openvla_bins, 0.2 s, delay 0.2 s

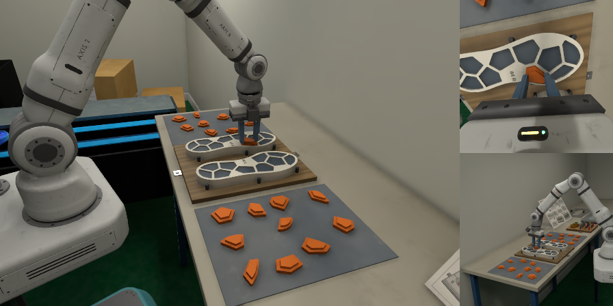R 57 -46 909, 1 84 54, 97 -13 19, 33. Base. Camera 456, 2 -87 -50

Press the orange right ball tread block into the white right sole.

128 134 132 127 127 129 64 128 128 128
